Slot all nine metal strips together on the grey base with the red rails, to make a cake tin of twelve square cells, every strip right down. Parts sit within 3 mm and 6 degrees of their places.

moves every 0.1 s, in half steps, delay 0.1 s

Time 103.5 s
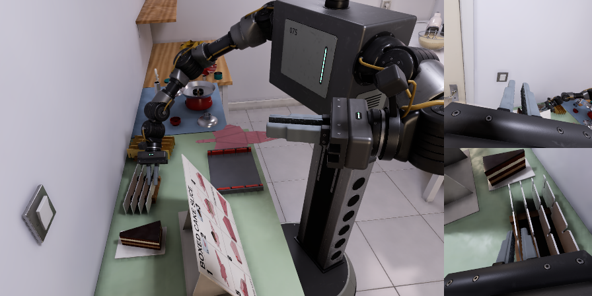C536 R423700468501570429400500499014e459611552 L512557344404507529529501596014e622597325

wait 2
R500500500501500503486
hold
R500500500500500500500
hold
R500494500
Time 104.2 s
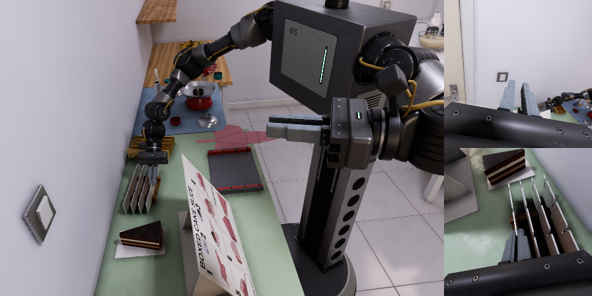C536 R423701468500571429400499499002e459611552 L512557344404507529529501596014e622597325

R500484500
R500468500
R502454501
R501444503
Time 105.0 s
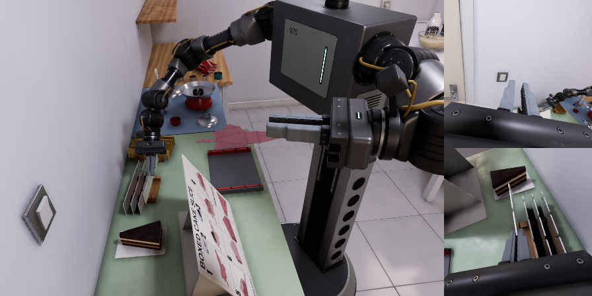C536 R423687469500570429400500499002e457603560 L512557344404507529529501596014e622597325

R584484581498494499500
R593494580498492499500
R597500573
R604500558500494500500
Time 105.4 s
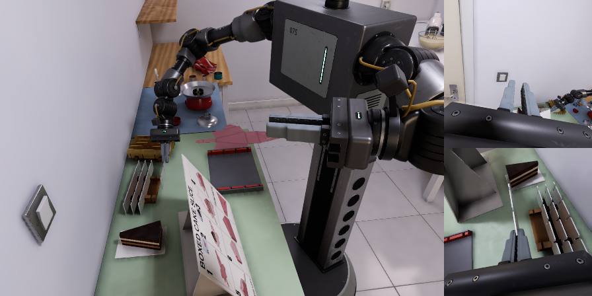C536 R438682483502570429400499496002e464598577 L512557344405507529529501596014e622597325

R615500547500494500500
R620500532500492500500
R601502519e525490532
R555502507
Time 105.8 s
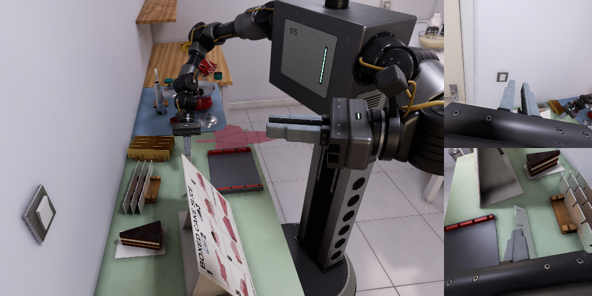C536 R460683493504571429400499492000e473596590 L512557344404507529529501596014e622597325

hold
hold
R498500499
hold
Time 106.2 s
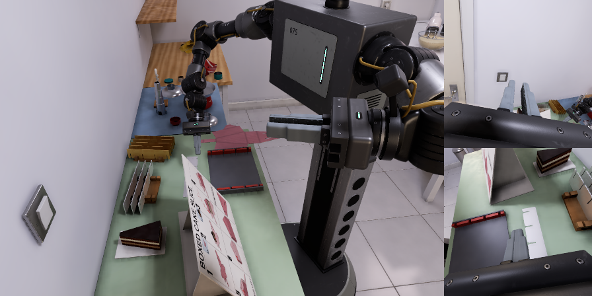C536 R467683493505571429400499491000e474595591 L512557344404507529529501596014e622597325

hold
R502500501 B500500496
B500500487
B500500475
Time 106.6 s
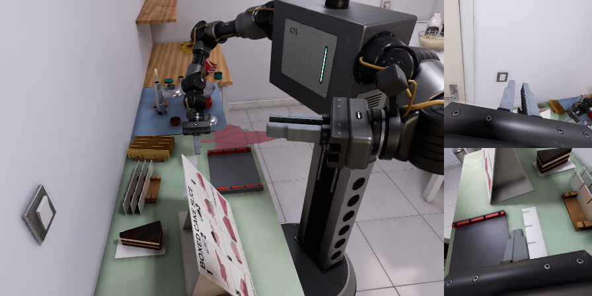C536 R467683494505570429400499492000e475595592 L512557344405507529529501596014e622597325

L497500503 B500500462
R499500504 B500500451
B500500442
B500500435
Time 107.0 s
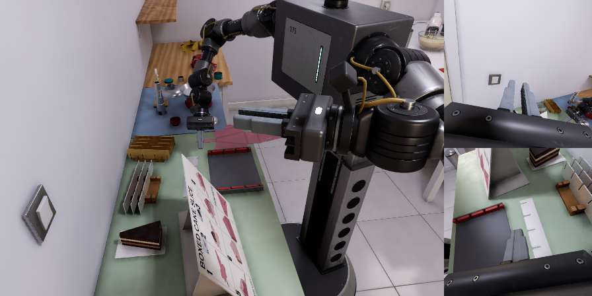C536 R470683508496571429400499504000e493595606 L496557354409507541541501591014e599597321

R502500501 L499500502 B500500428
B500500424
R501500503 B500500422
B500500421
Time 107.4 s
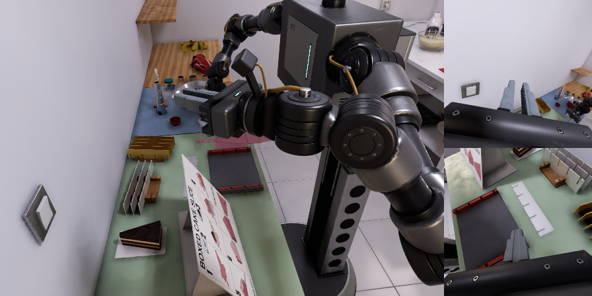C536 R478683529483571431403499523000e515595619 L474557373418507557557501582014e573597321

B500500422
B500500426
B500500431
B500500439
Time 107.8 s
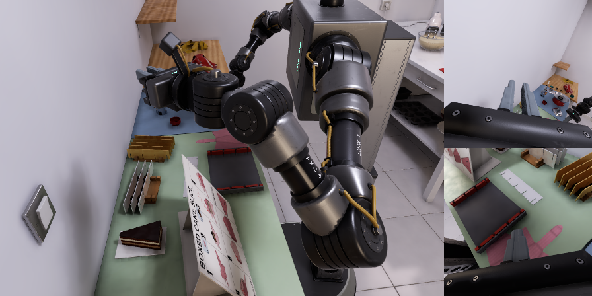C536 R492683552468570437410499544000e550595631 L453557401433507574574501567014e537597327

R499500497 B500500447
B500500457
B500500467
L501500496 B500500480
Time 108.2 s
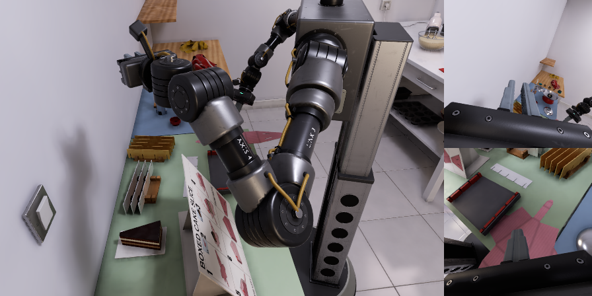C536 R505683566458570443419499558000e575595635 L442557423446507584584501554014e514597336

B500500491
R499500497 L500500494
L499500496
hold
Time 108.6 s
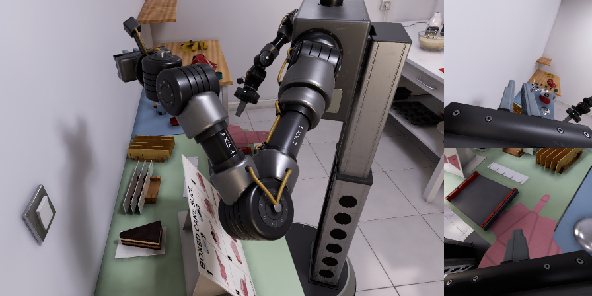C536 R509683568456570444421499561000e580595635 L441557428449507586586501551014e509597339

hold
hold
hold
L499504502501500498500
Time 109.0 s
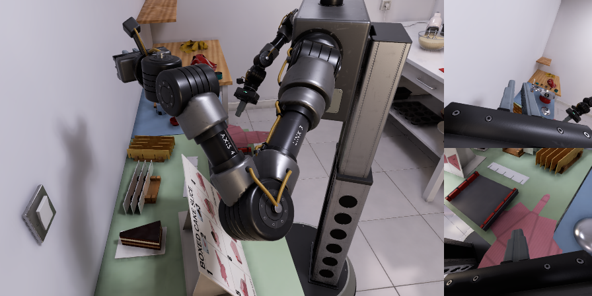C536 R508683568456570444421499561000e580595635 L441557428449507586586501551014e509597339

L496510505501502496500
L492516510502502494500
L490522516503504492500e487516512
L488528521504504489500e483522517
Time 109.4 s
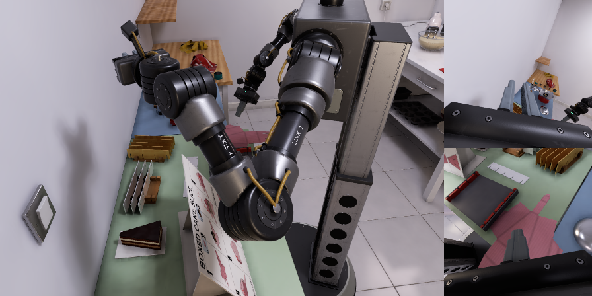C536 R508683568456571444421499561000e580595635 L440560429450508586587498550014e508597339

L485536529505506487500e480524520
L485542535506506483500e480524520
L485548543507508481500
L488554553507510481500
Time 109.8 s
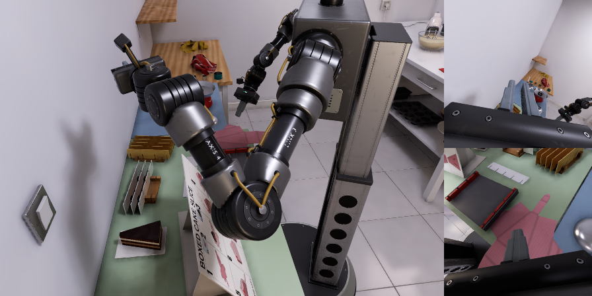C536 R508683568456571444421499561000e580595635 L437568436456509589588486545014e503603344

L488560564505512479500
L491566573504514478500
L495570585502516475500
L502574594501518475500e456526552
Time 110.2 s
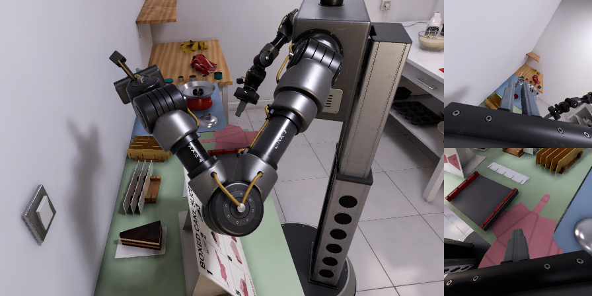C536 R508683568456571444421499561000e580595635 L435579448464512593589473538014e498607350

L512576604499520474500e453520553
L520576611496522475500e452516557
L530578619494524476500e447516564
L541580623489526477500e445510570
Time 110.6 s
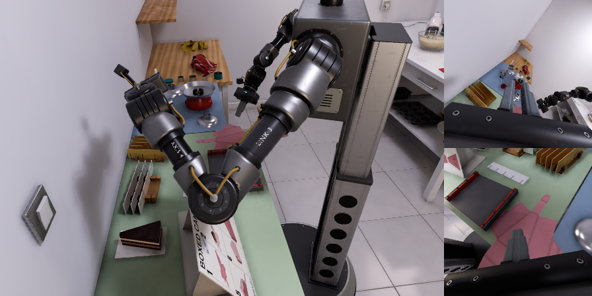C536 R508683568456571444421499561000e580595635 L437594469480518596587458525014e489612361

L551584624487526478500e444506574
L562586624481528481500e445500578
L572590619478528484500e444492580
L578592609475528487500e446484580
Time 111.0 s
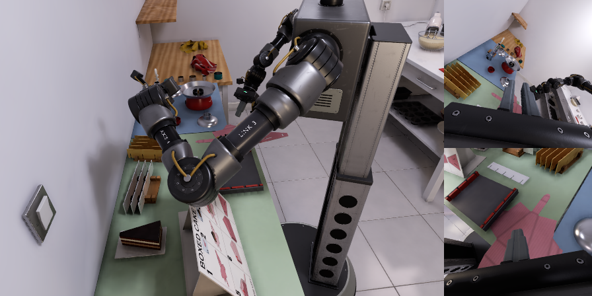C536 R508683568456571444421499561000e580595635 L450612496504531595584448513014e476613380

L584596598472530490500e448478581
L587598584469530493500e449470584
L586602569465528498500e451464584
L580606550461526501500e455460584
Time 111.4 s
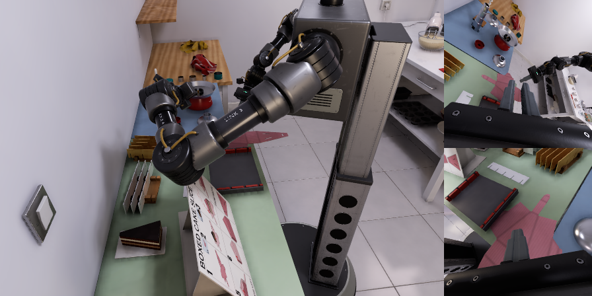C536 R508683568456571444421499561000e580595635 L466632513524548584583445508014e466608396

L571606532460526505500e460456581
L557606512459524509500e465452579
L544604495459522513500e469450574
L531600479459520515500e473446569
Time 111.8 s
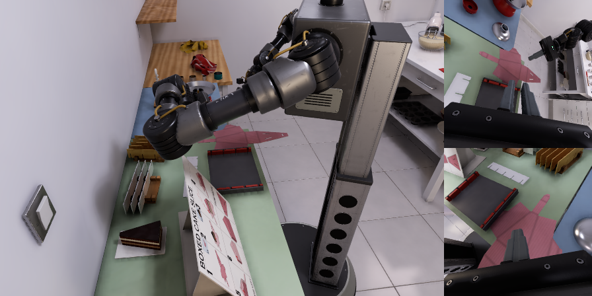C536 R508683568456570444421499561000e580595635 L478653517533570563587452507014e459600411

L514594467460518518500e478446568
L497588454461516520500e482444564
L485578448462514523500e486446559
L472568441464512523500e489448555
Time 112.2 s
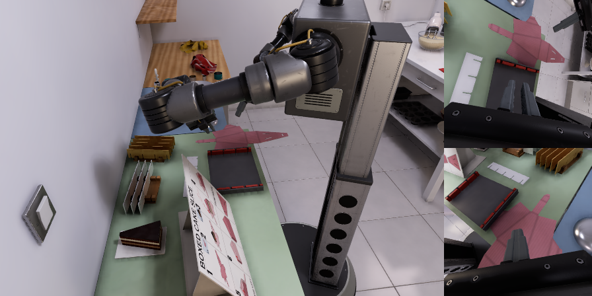C536 R508683568456570444421499561000e580595635 L479669511530586542593464508014e456592421

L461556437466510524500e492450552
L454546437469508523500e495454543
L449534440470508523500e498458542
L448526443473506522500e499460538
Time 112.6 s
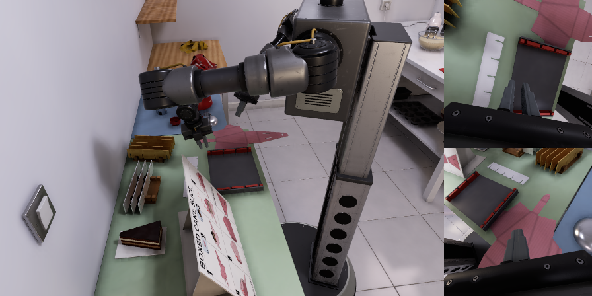C536 R508683568456570444421499561000e580595635 L472679499518596520598480508014e455582430

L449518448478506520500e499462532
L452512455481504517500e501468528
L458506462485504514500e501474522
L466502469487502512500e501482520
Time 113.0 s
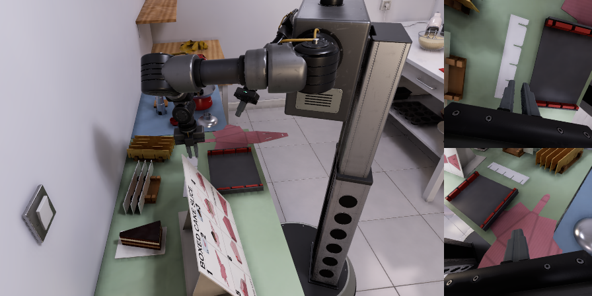C536 R508683568456570444421499561000e580595635 L462683489505600506600494506014e454575437

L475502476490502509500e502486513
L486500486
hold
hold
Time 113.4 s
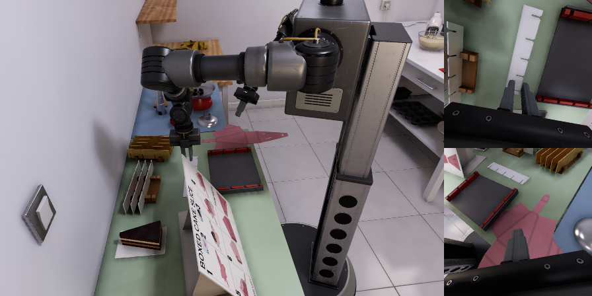C536 R508683568456570444421499561000e580595635 L457683485500600500600500505014e455572439

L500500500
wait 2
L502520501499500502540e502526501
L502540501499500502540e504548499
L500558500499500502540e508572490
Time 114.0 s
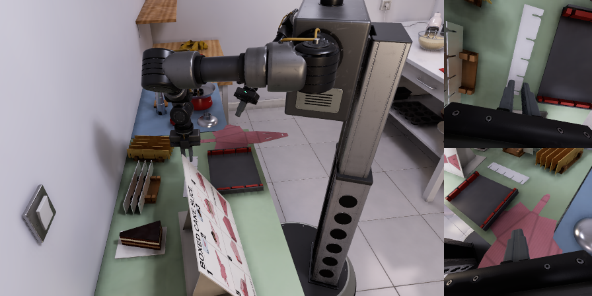C536 R508683568456570444421499561000e580595635 L458687485500600500600500505029e455577439

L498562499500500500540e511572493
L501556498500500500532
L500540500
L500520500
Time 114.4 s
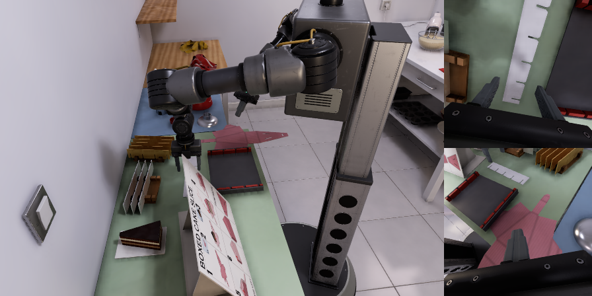C536 R508683568456571444421499561000e580595635 L457696485500600500600500505075e457586438

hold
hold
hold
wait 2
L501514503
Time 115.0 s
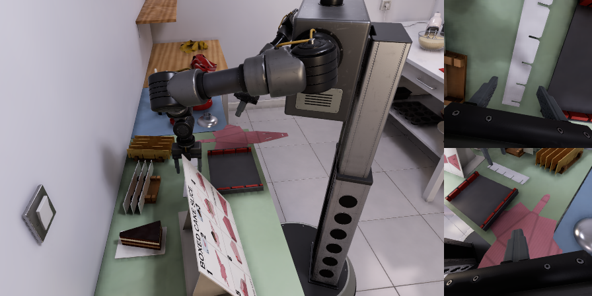C536 R508683568456571444421499561000e580595635 L457698485500600500600500505076e457588439

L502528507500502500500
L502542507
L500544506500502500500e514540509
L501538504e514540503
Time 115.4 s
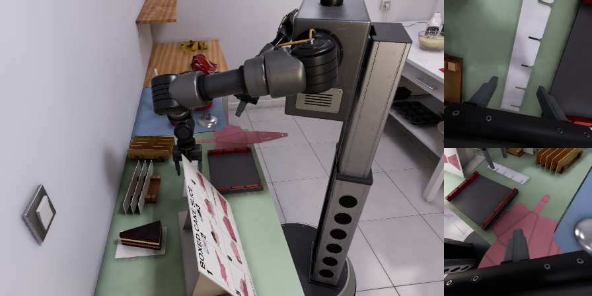C536 R508683568456570444421499561000e580595635 L458703486500600500600500504076e459592441

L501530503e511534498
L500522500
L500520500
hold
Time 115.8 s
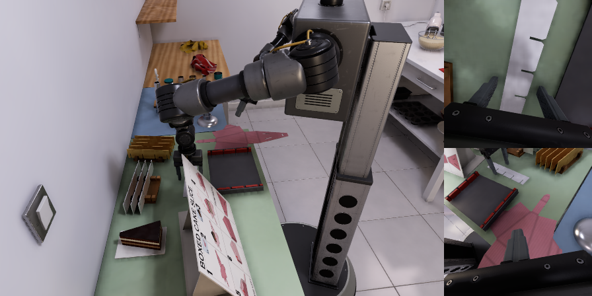C536 R508683568456570444421499561000e580595635 L458709487500600500600500504076e461599441

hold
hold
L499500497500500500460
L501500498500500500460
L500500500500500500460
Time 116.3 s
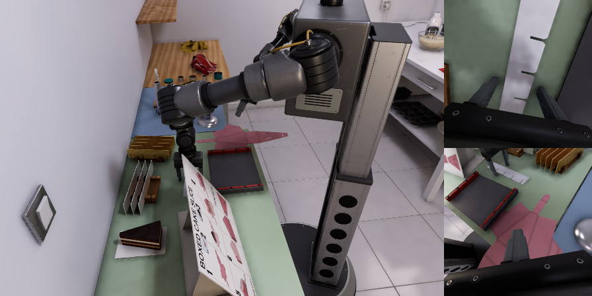C536 R508683568456570444421499561000e580595635 L458711486500600500600500504076e461600441

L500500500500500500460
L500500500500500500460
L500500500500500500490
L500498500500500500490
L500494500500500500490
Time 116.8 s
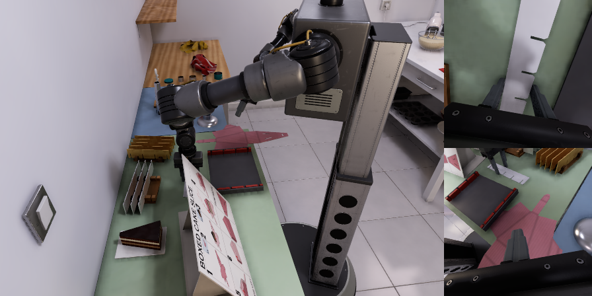C536 R508683568456570444421499561000e580595635 L458711487500600500600500504049e461600441

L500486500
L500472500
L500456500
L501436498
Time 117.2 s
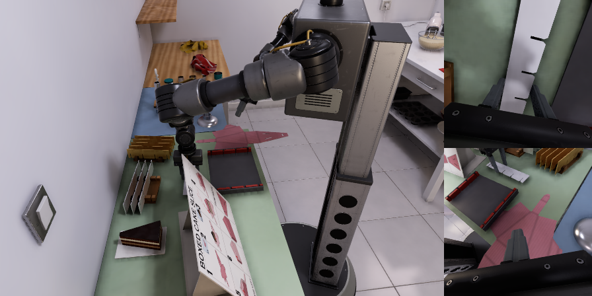C536 R508683568456570444421499561000e580595635 L458707487500600500600500504049e461598441

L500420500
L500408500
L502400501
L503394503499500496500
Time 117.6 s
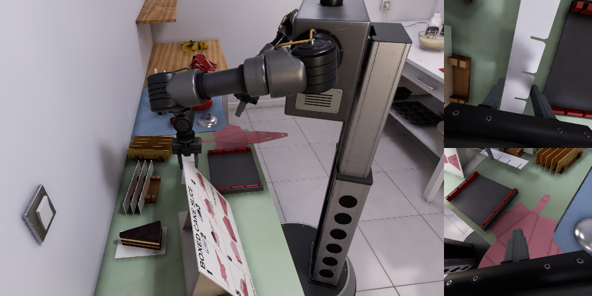C536 R508683568456570444421499561000e580595635 L458691487499600500600501504049e457588437

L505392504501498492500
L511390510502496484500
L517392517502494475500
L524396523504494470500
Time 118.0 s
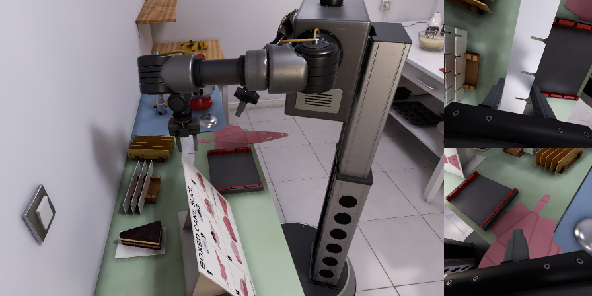C536 R508683568456570444421499561000e580595635 L459670488506600501600494506049e454574434

L528400529506492464500
L528404529505492462500
L528404529505492462500
L528404529505492462500e504450508
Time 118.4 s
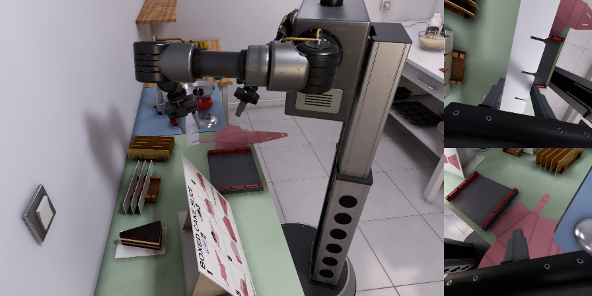C536 R508683568456570444421499561000e580595635 L464651493529596505595471510049e453564432

L528402529505490462500e506442508
L528400529505490462500
L528400529505492463500
L526404528506492464500e506464506
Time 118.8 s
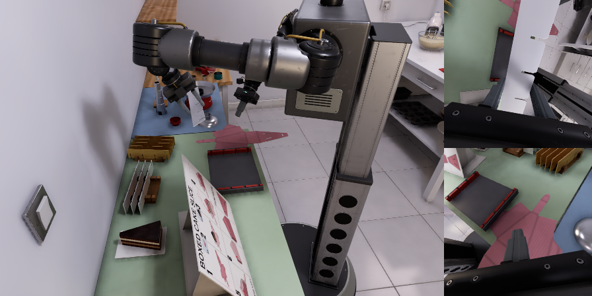C536 R508683568456570444421499561000e580595635 L470629499554584511582445515049e454553434

L523410525506492466500e506466506
L519428519504494472500
L514448514503496480500
L508474507
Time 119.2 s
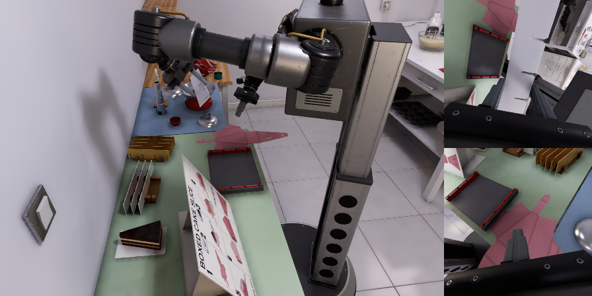C536 R508683568456570444421499561000e580595635 L474615503567573515571431516049e455549435

hold
hold
hold
R496482488501494504530
R488460474500490511500
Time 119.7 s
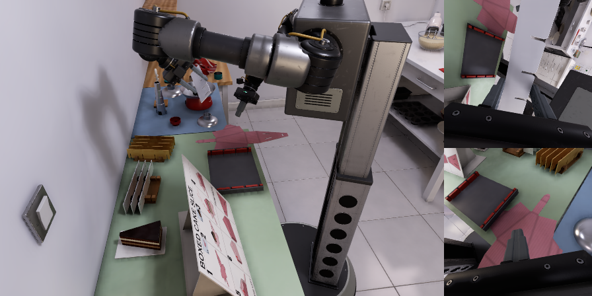C536 R508682568456570444420498560000e580595635 L474613504569571516569429516049e455548435

R479434458502482518500
R475416446505476523500
R471404439504472525500
R470400434504472525500
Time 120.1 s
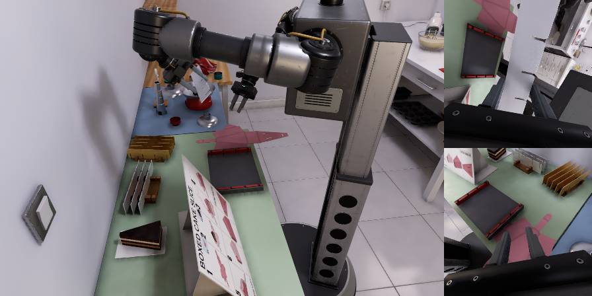C536 R503667558455565439414485548030e578592636 L474614504569571516569429516049e455548435

R470398434503470527500
R470398434503470527500 L500498500
R470398436503470527500
R470400434503472527500e444476497
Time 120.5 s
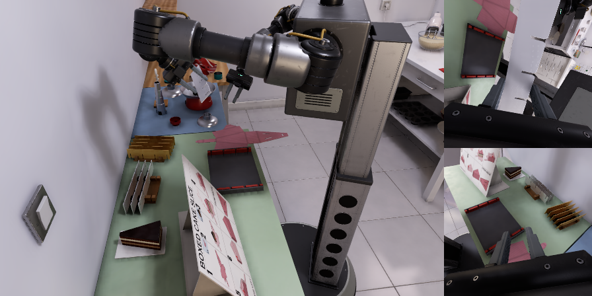C536 R498650547456560433410471532030e573590636 L474613504569571516569430516049e455548435

R470398434503472527500
R470398434503470527500
R470398436503470527500
R472400435503470527500
